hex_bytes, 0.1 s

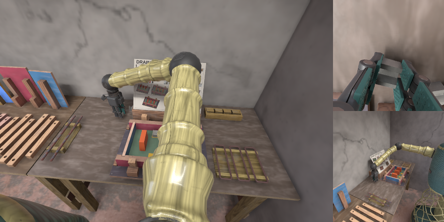R -283 691 744, 7 100 -1, 32 -2 95, 28. Base. Camera 1492, 2 67 75, 100 -3 0

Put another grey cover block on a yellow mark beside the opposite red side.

7BC7B2716802801851CA9800800800
